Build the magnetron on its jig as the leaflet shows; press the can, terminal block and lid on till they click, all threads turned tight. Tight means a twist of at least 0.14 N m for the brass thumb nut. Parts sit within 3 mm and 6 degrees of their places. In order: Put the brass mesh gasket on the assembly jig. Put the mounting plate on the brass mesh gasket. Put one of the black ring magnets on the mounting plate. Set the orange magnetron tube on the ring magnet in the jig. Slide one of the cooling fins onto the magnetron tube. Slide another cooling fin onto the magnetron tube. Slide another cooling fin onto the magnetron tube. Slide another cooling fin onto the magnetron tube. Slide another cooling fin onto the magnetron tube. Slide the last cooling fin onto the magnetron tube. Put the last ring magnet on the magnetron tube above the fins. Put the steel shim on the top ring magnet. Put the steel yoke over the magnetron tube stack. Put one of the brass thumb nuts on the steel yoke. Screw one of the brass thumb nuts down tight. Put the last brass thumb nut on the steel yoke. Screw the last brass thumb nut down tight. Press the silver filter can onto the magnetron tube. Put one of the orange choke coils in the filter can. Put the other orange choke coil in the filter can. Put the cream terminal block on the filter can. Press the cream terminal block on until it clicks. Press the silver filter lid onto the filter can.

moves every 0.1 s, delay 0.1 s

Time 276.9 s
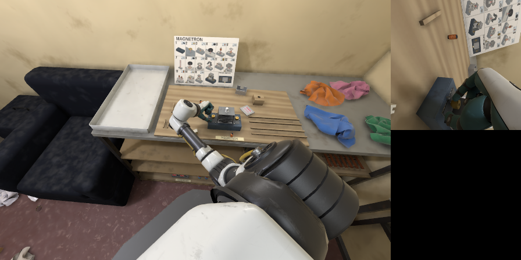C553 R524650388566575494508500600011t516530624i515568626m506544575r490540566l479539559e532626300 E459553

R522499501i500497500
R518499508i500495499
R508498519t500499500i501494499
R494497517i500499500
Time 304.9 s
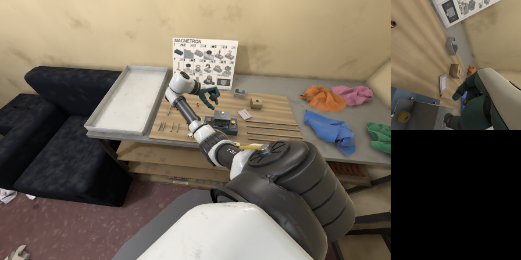C553 R528630393557574465552500585014t515527625i515567625m507544574r490540566l479539559e523614321 E459553

B494455514
B494456514
B494460513
B495465512
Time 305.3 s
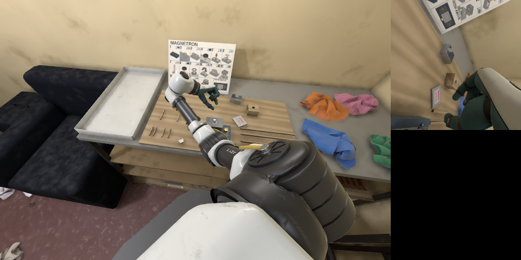C553 R527630392557574465552500585014t515527625i515567625m507544574r490540566l479539559e522614320 E459553

B496470510
B496476508
B497485505
B499493502
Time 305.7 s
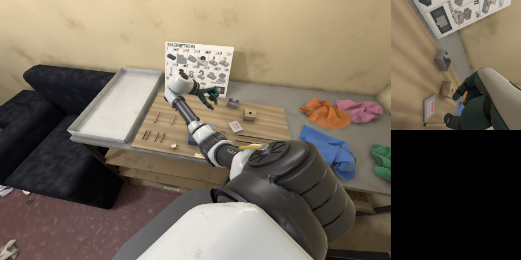C553 R526630392557574465552500585014t515527625i515567625m507544574r490540566l479539559e520614319 E459553

hold
hold
hold
hold
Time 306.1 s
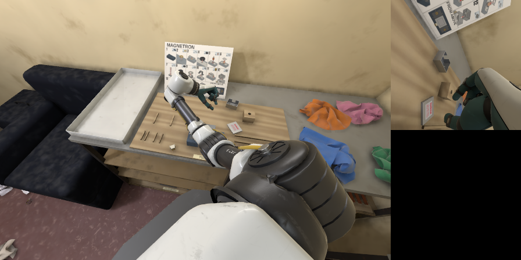C553 R527630392557574465552500585014t515527625i515567625m507544574r490540566l479539559e521614319 E459553

hold
hold
hold
hold
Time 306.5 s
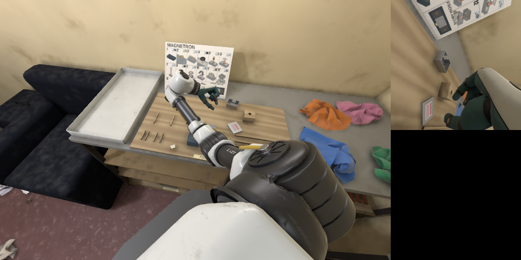C553 R527630392557574465552500585014t515527625i515567625m507544574r490540566l479539559e521614319 E459553

hold
Rt500496501i500505502m499500503
Rt499486502i501517503m499504520
R501498499t500472501i504528501m498525542
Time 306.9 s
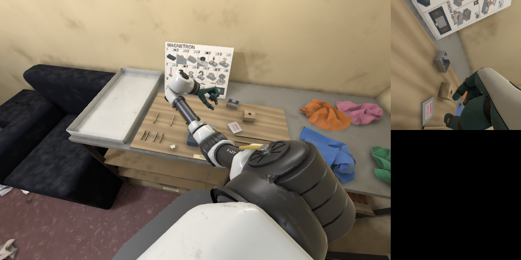C553 R527630392557574465552500585017t515525625i515571626m506543576r490540566l479539559e521614319 E459553

Rt500467498i504529498m499547546
Rt500474496i506522496m500558530
Ri505512497m502539509
Rt500494498m502521500
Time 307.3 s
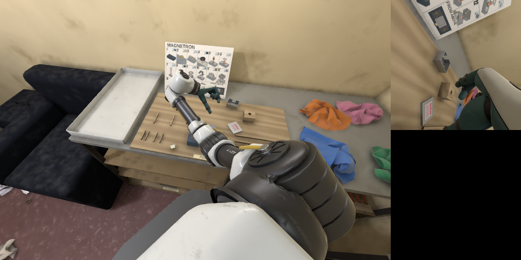C553 R527630392557574465552500585092t515491624i521603625m505594626r490540566l479539559e521614319 E459553

hold
hold
hold
hold
R507502505502499503500t500516501i501485501m500489500
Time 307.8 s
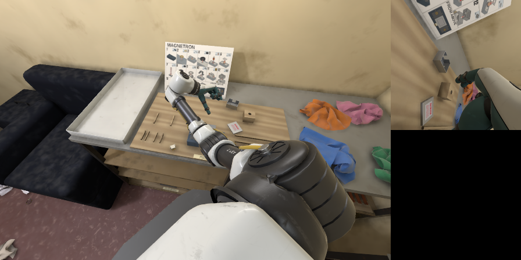C553 R527630392557574465552500585096t515488623i523606624m506606625r490540566l479539559e521614319 E459553

R515506513504499506500t500518501i501484501m500487500
R525510522506498509500t500515501i500486500m500488500
R531512527507497511500i500495500
R535514530507497513500m500495500
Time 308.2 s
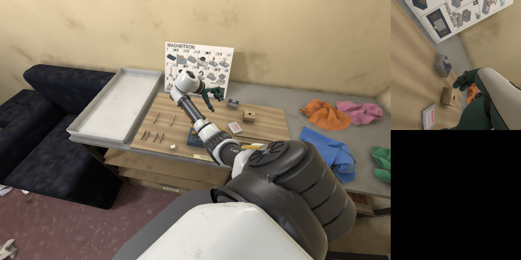C553 R534634399551581470550500586072t515504624i524589625m506593625r490540566l479539559e531613322 E459553

R536516531508496514500m500496500
R536516532508496514500
R536516532508496514500
R534514530507497514500
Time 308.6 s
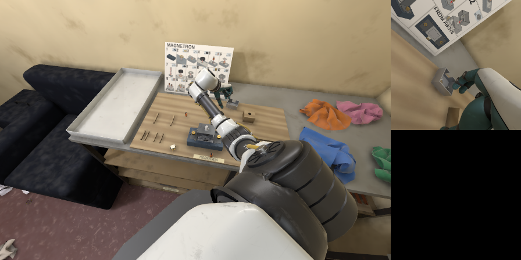C553 R547642412536591481546500589069t515505624i524589625m506589625r490540566l479539559e547609325 E459553

R532514527507497513500
R526512523506498510500
R521511518505498508500
R512511511503499505500
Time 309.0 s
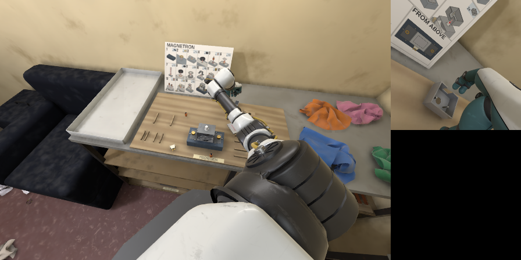C553 R558648423521597489543501590069t515505624i524589625m506589625r490540566l479539559e555604327 E459553

R506510504502499502500
R501507500
hold
hold
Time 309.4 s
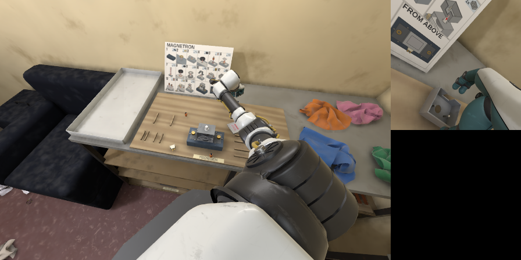C553 R561652426518598492542500591069t515505624i524589625m506589625r490540566l479539559e555604327 E459553

hold
R500506499
R500513499500500501500
R500516498
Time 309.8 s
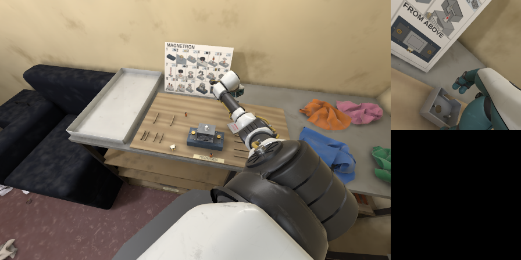C553 R561654426518598492542500591069t515505624i524589625m506589625r490540566l479539559e554605327 E459553

R500514498
R500511498
R499507499
R499503499
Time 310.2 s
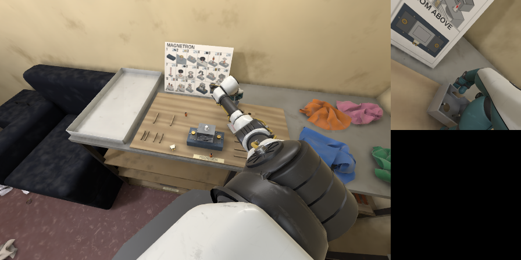C553 R561660426517598491542500591069t515505624i524589625m506589625r490540566l479539559e552605327 E459553

hold
hold
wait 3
R501497498
hold
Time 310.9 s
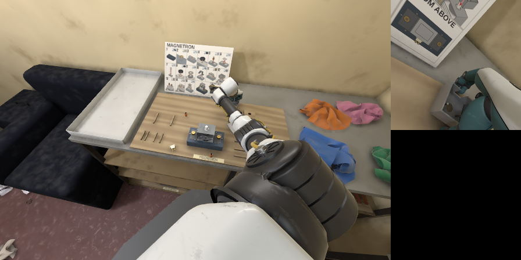C553 R561661426517598492542500591069t515505624i524589625m506589625r490540566l479539559e552606327 E459553

hold
hold
Rt500505500i500495500m500495500
hold
Rt500505500i500495500m500495500
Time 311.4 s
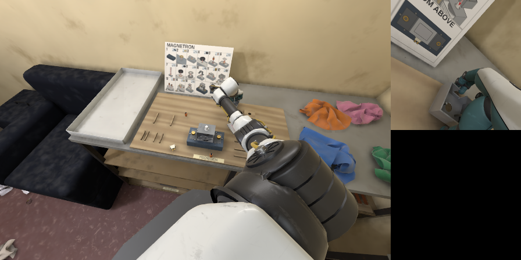C553 R561661426517598492542500591062t515508624i524585625m506585625r490540566l479539559e552606327 E459553

Rt500505500i500495500m500495500
Rt500504500i500495500m500495500
Rt500504500i500495500m500495500
Rt500504500i500495500m500495500
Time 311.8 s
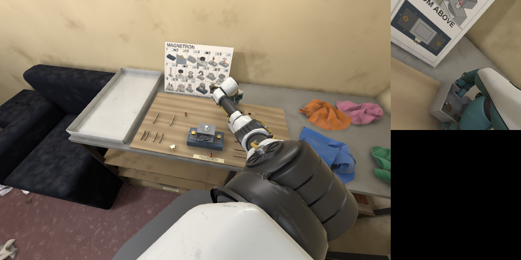C553 R561661426517598492542500591053t515512624i524580625m506580625r490540566l479539559e552606327 E459553

Rt500499500i500499500m500499500
Rt500507500i500497500m500497500r500500499
Rt501516498i499494499m500494498r500500497l501501498
Rt502522497i499491499m500491498
R500495498r500500497l501500497
R500492498t501521496i499488498m499489497r500500497l500500498
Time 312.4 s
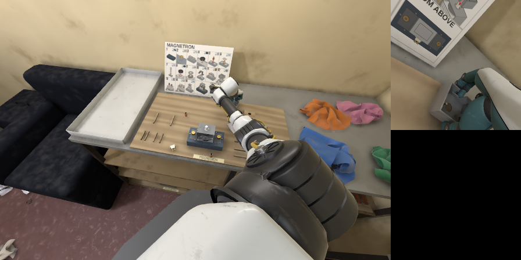C553 R561660426517598492542500591049t515515624i524579625m507578625r490540563l479540557e552606326 E459553

R500485498l500500498
R498481498500499500500r500500497l500500498
R496481495498493501500m500490498r500500497l500501498
R493485492495487502500
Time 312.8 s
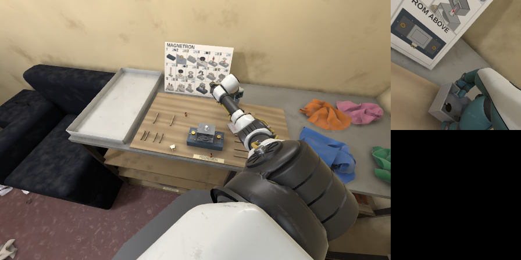C553 R561655425517598491539501592049t515514624i524578625m506578625r490540560l479540554e556605326 E459553

R491488490493483503500r500501497l500501498
R490490489492482503500
R490491489492481503500
R490491489492481502500r500501499l500501498
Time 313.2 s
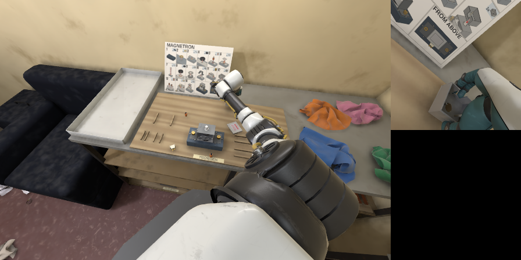C553 R557652421517598486516512598049t515514624i524578625m506578625r490541557l478541552e563602325 E459553

R489492489492481502500
R488492489492481501500
R489492489492481501500r499501499
R489491489493481500500
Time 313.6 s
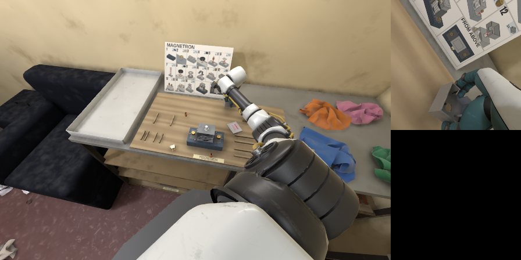C553 R553649417520596480489523597049t515514624i524578625m506578625r490542556l478542551e567600325 E459553

R489491488493481500500
R488491488494481500500
R489491488495480500500
R488491487495480500500
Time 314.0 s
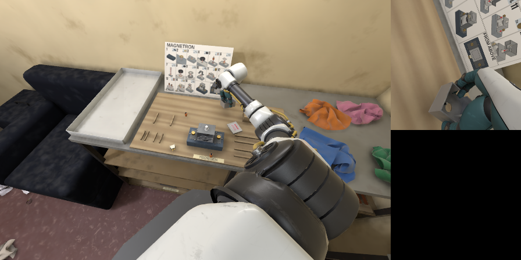C553 R549646413526594478464530588049t515514624i524578625m506578625r490542556l478542551e569598326 E459553

R489492487496480501500
R489491487497481501500
R490491487498480501500
R489490486498480502500
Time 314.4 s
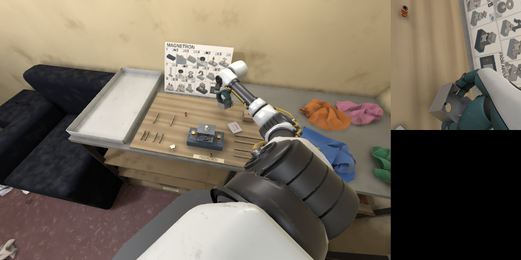C553 R545644408531593482442534574049t515514624i524578625m506578625r490542556l478542551e572596325 E459553

R490491486498480503500
R490491487498481503500
R490491487498481502500
R489490487498481502500
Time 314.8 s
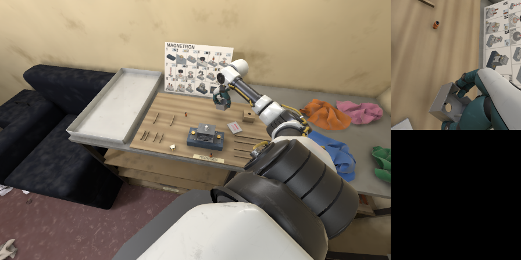C553 R541641404532594488423533554049t515514624i524578625m506578625r490542556l478542551e576592325 E459553

R489490487498481503500
R490491487497480503500
R491491487497480502500
R490491487497481502500
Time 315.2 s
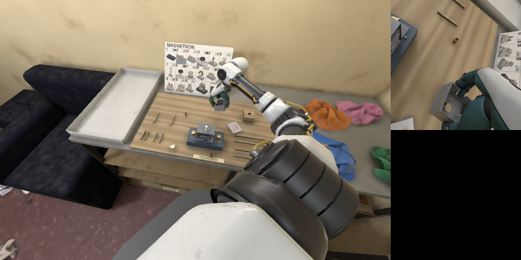C553 R537638399532595493410532530049t515514624i524578625m506578625r490542556l478542551e578590326 E459553

R489491486498481502500
R490490486498480502500
R490490485498480502500
R491490485499480502500
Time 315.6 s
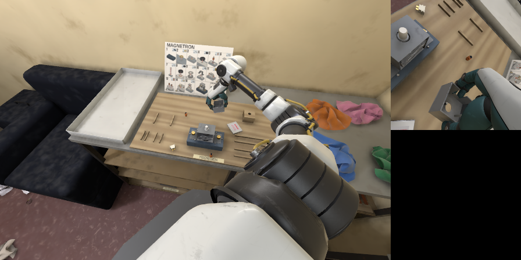C553 R533635394530595499405530504049t515514624i524578625m506578625r490542556l478542551e578588326 E459553

R491491484499480502500
R492491484500480503500
R491490483500480503500
R492490482500480504500
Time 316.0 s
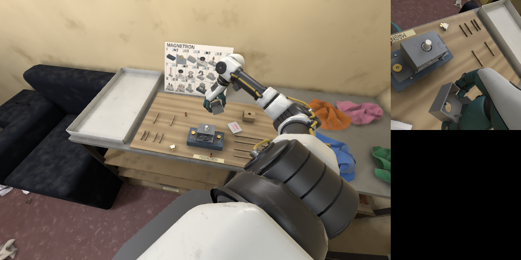C553 R529632389526596507406527477049t515514624i524578625m506578625r490542556l478542551e580586326 E459553

R493491481500480504500
R493491481501480505500
R493490481501480506500
R493490481500480506500
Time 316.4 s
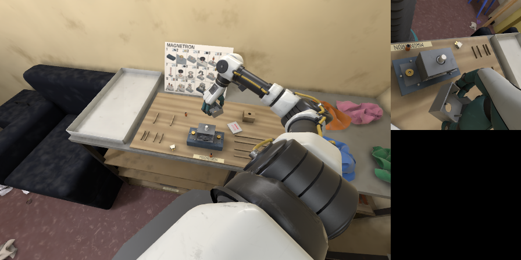C553 R526629382516598514415521452049t515514624i524578625m506578625r490542556l478542551e585580326 E459553

R493490481500479506500
R493491481499479506500
R493491481499480506500
R493491482498480506500
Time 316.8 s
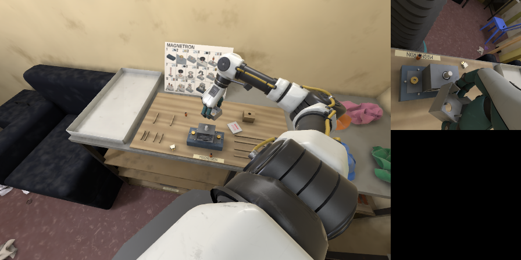C553 R523626375504599517430514430049t515514624i524578625m506578625r490542556l478542551e587574326 E459553

R494490482498480506500
R493490482498479506500
R493491482498480505500
R493491482497480505500
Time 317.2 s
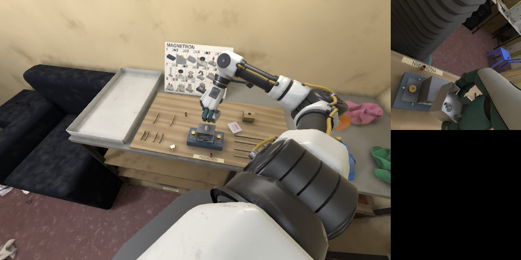C553 R520623368491599514452508413049t515514624i524578625m506578625r490542556l478542551e587574327 E459553

R493491483497480505500
R493493484497481504500
R494502487497484503500
R495511490498488503500
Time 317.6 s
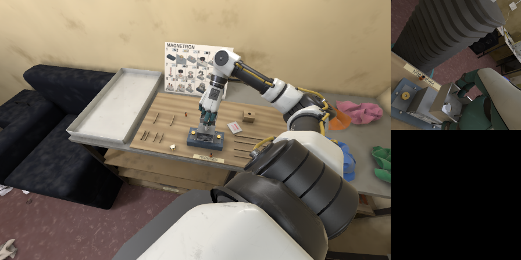C553 R518621361483598506476502403049t515514624i524578625m506578625r490542556l478542551e583581328 E459553

R497516494
R499516497499498500500
R500510499
hold
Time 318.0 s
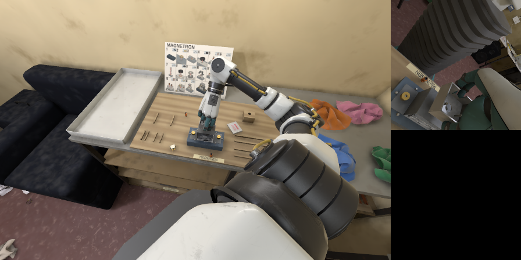C553 R517627360481598503481500402049t515514624i524578625m506578625r490542556l478542551e580587326 E459553

hold
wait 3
R498499500
hold
hold
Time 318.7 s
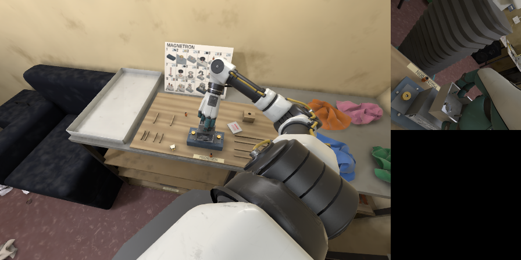C553 R517628360481598504481500402049t515514624i524578625m506578625r490542556l478542551e579588326 E459553

hold
hold
R499499499500500501500
hold
R499499499500500502500
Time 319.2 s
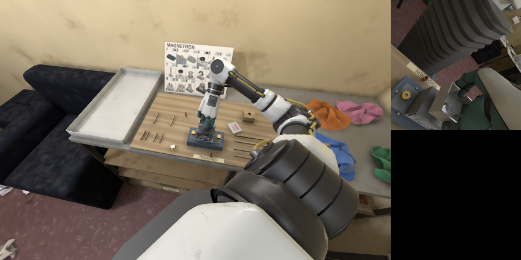C553 R517628360480598504481500402049t515514624i524578625m506578625r490542556l478542551e580588326 E459553

R499501499
R499504499
R499506499
R499507499
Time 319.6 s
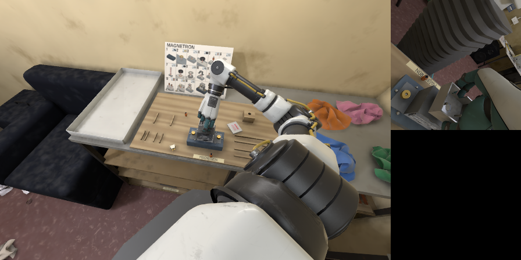C553 R516630360479598504481500402049t515514624i524578625m506578625r490542556l478542551e580588325 E459553

R499509499
R499510499
R499507499
R500502499
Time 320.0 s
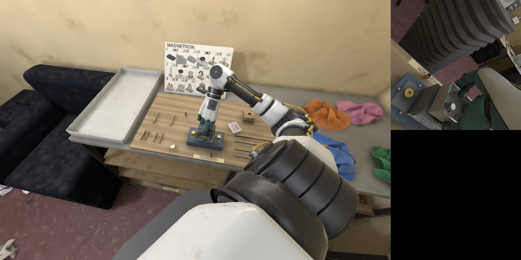C553 R516634360479598504481499402049t515514624i524578625m506578625r490542556l478542551e578591324 E459553

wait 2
R499499499
Rt503536490i499482497m499483495r500500501l501500501
Rt506554477i498472492m499473490
Rt507558473i497469491m499471488r500501500
R499501499t507558472i497468490m499470488
R499503499i496468490l500500499
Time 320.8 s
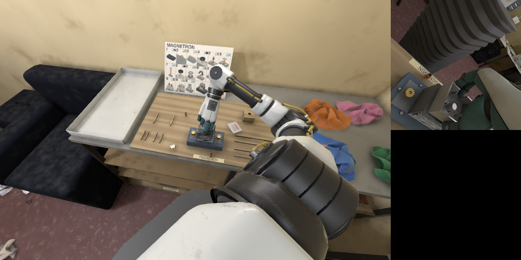C553 R517634360479598504481500402047t515516624i524577625m507577625r490543557l478542552e579591324 E459553

R498506499
R498509499
R498512499
R497514499
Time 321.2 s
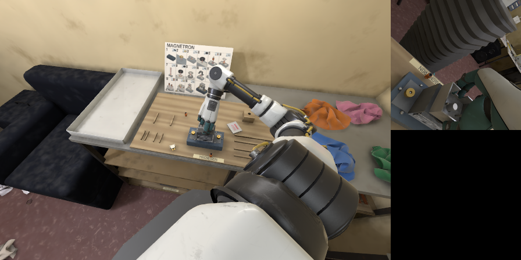C553 R516634361479598504481500402047t514515624i523577625m506577625r490543556l478542551e578592325 E459553

R497515500
R497516500
hold
R497514500
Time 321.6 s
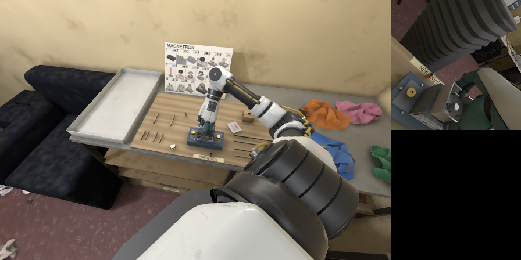C553 R516635362479598504481500402047t513514624i523576625m506576624r490543556l478542551e577593325 E459553

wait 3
R497511500
R497507500
R498503500
R498498500
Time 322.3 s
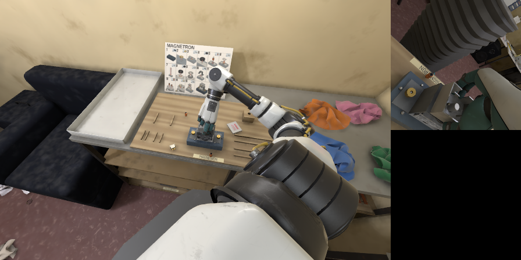C553 R516635361479598504481500402047t513515624i523576625m506576624r490543556l478542551e577593325 E459553

R498496499
R499494499
R499494499
R499493499
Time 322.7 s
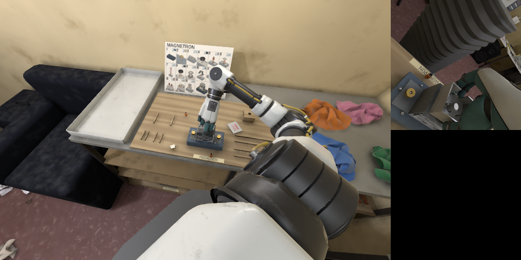C553 R517634360479598503481499402047t514515624i523576625m507577624r490543556l478542551e579591324 E459553

hold
hold
hold
hold
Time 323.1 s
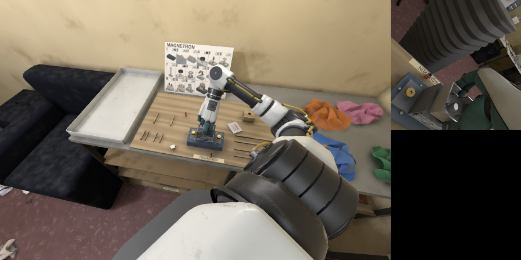C553 R516634360479598503481499402047t514515624i523576625m507577625r490543556l478542551e579591324 E459553

R499497499t503534492i499484497m499484496
R499498499t500499500i500499500m500499500
Rt500498500i500502500m500502500
Rt500496500i500504500m500504500
R500495499t500490499i500510500m500510500r500499502l500499501
